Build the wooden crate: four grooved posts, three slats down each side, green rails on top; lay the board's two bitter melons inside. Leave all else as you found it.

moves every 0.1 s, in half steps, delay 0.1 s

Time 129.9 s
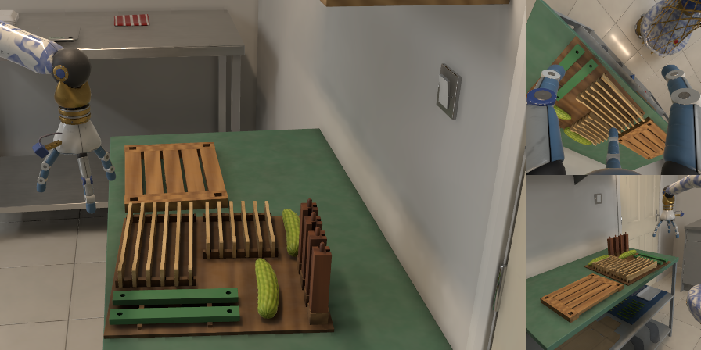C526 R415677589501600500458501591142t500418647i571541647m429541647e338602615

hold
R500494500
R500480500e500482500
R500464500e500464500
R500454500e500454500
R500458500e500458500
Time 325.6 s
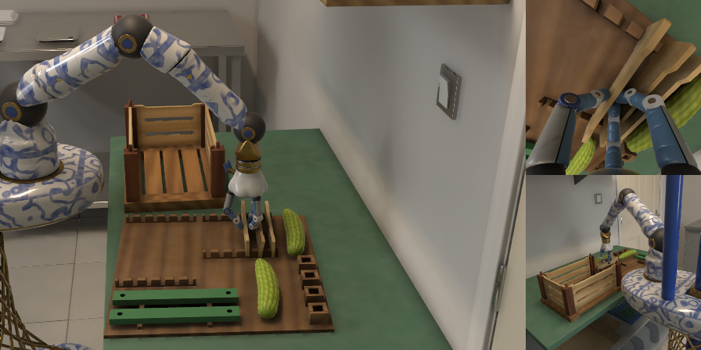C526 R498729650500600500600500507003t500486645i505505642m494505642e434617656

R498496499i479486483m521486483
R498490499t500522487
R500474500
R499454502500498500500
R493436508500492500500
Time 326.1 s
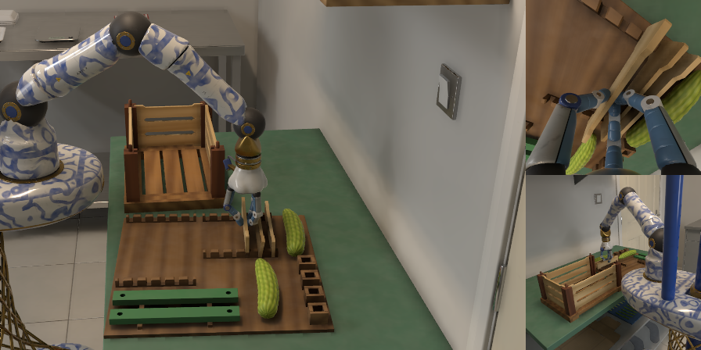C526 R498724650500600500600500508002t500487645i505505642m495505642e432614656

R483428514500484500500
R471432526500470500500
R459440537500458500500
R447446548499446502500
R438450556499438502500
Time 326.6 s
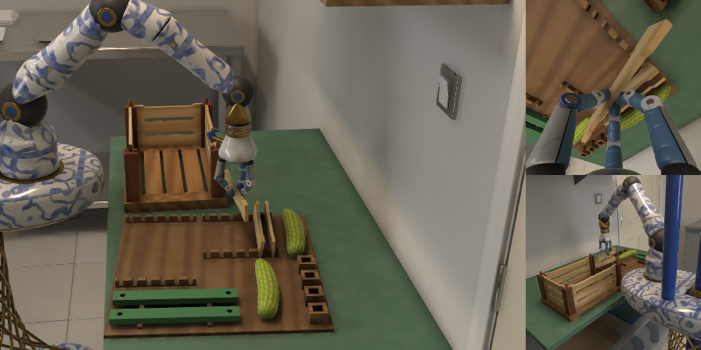C526 R489707658501600500593499538002t500487645i505505642m495505642e420601659

R431450564501432503500
R429448566501428503500
R429446566501426503500
R426446567501424503500
R426448567501426503500
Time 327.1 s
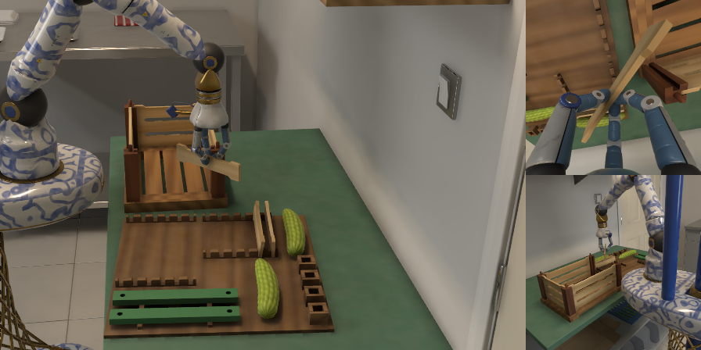C526 R470693676501600500549500587002t500487645i505505642m495505642e402588664

R429450564501430503500
R437454560501434503500
R446460552501442503500
R456472540501456503500
R467484531501466503500
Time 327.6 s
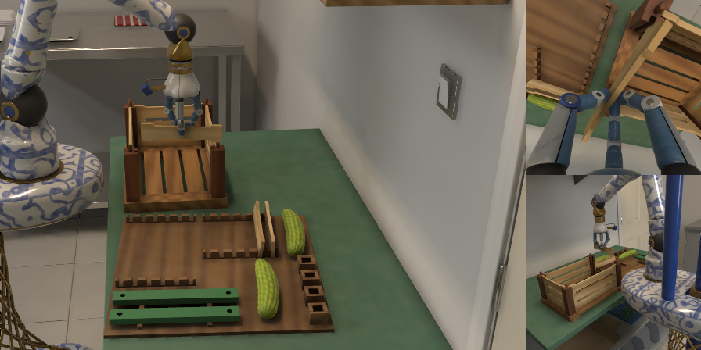C526 R454683690501600500497500600002t500487645i505505642m495505642e385582669

R478504522501476503500
R488518513501486503500
R494516506
R497506501500498500500
hold
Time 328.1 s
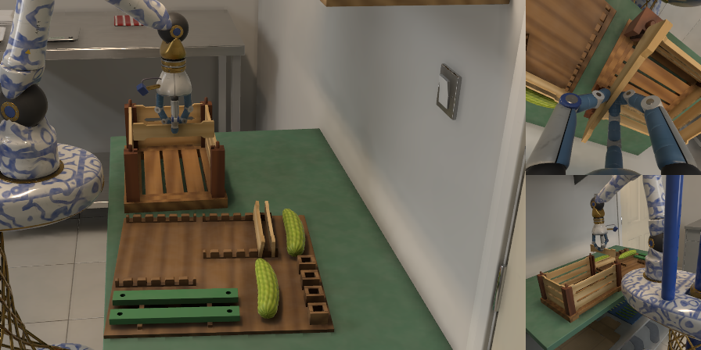C526 R451685694500600500484500599002t500487645i505505642m495505642e385582670

R500500500
hold
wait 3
R499510502
R499522504499498502500
R499528502
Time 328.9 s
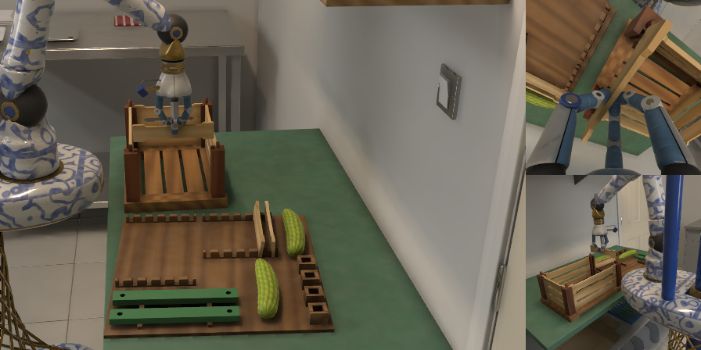C526 R450687694499600500484500599002t500487645i505505642m495505642e387582670

R500526500
R498520499498500499500
R500514500
R500512500
R500514500
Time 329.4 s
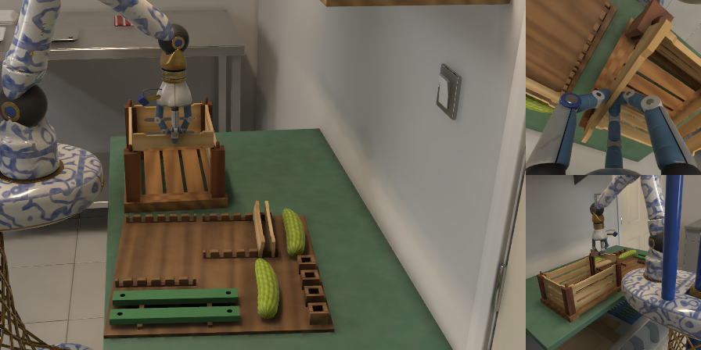C526 R450693694499600499483501599002t500487645i505505642m495505642e390583669

R500516500
R500516500
R500510500
R500504500
hold
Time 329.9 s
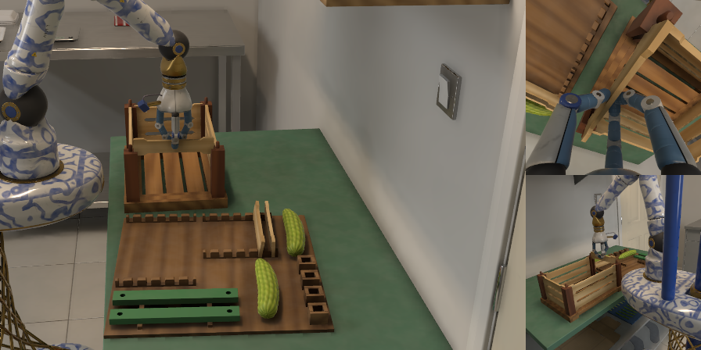C526 R450696694499600499483501599002t500487645i505505642m495505642e392584669

hold
R498516499
R498536499
R500554500
R502564501
R500572500
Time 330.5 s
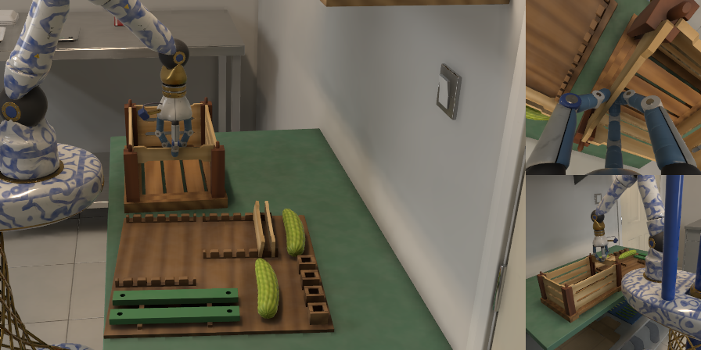C526 R450704694499600499483501599002t500487645i505505642m494505642e400587668

R498572499
R500566500
R500556500
R498542499
R498530499
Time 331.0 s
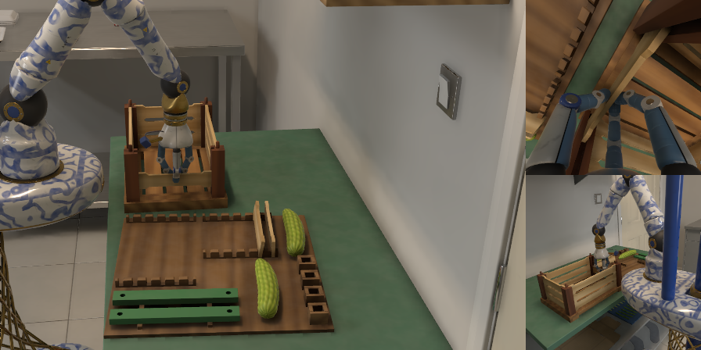C526 R451722694499600499483501599002t500487645i505505642m494505642e412594670

R498522499
R500516500
hold
R500500500
hold
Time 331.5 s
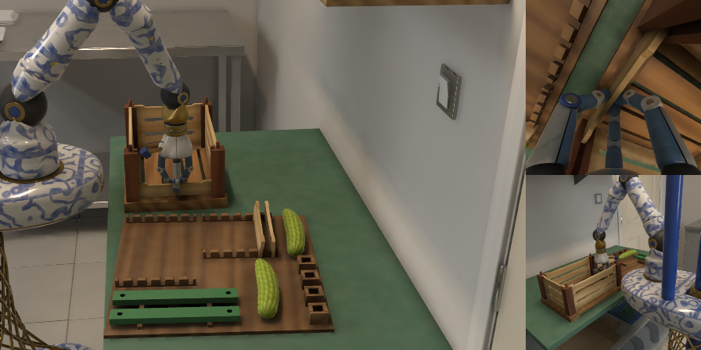C526 R451726694499600499483501599002t500487645i505505642m494505642e415596670

hold
Rt500511494i489492492m511492492
Rt500501500i499500500m501500500
Rt500499500i501500500m499500500
Rt500499500i501501500m499501500
Rt500498499i501500499m499500499
Rt500498499i502501499m498501499
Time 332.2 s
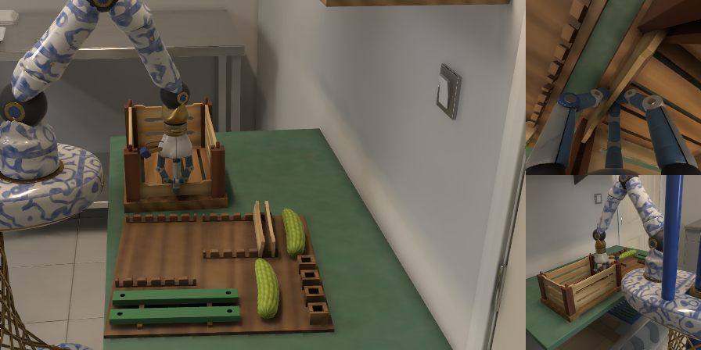C526 R451726694499600499483501599008t500484645i507507643m492507643e415596671

Rt500497500i502501500m498501500
Rt500498500i502501500
Rt500499500i504501501m497501501
Rt500499501i506502502m495502502
R500490500t500498501i507502503m493502503
R500470500i506502503
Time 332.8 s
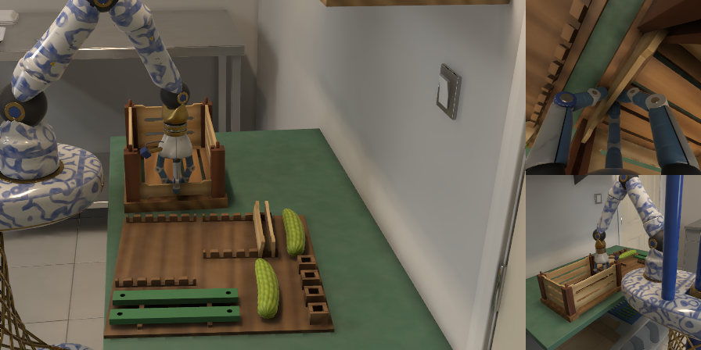C526 R451726694499600499483501599015t500482645i511508644m489508644e415596671

R501448498t500498501i504501502m496501502
R503430497500502500500i503501501m497501501
R511418491500510500500
R524414483500522500500
R542426467502536501500
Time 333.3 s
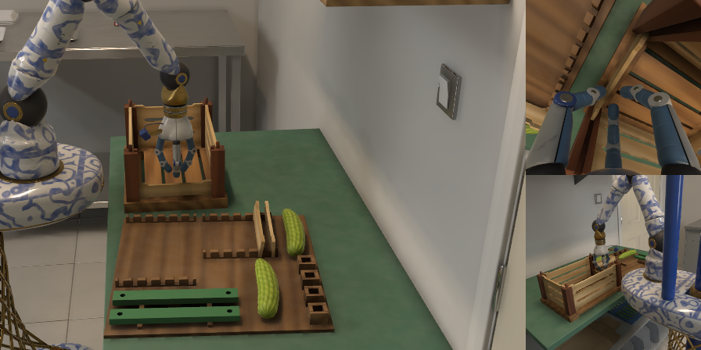C526 R452709693500600499489501599025t500479647i518511646m482510646e401588668

R559452454501552503500
R572480445499562502500e529516480
R578502441498566499500e545526478
R576518438499568497500
R576528438499568497500
